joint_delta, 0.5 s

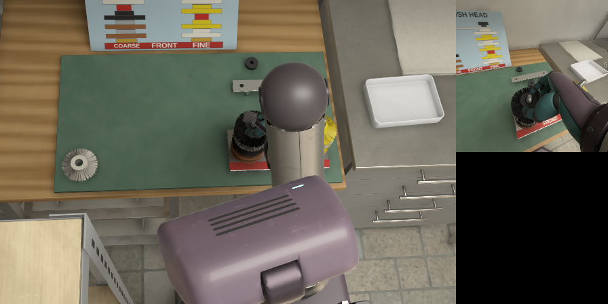R joints -14 29 -19 145 -3 -39 57, 428 -1 190, 33 37 -87, 75 -67 0, 23, tips 16 21 125, 15 72 126, 7 45 63, -10 42 57, -22 42 51. Torso joints 845. Base. Camera -134 249 1411, 37 -13 -92, -15 -99 8

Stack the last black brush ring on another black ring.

R499499500500501500500511t499492500i501509500m500499505r500499503l500500503 B500500500
